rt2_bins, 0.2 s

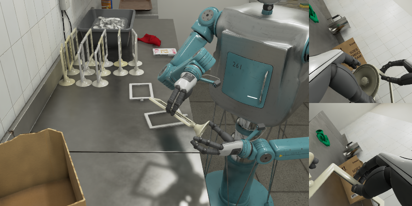R 529 -41 225, 54 -9 -84, 81 30 50, 9, tips 15 34 124, 24 58 125, 7 58 124. L 468 51 155, 19 -93 30, -98 -20 0, 96, tips 15 12 123, 21 -104 125, 4 -106 125. Camera 1168 500 767, -61 -60 -52, -70 71 1

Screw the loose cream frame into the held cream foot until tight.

0 128 128 128 128 128 128 255 128 128 128 128 128 128 128 128 128 129 126 129 128 128 128 0 128 128 128 128 128 128 128 128 128
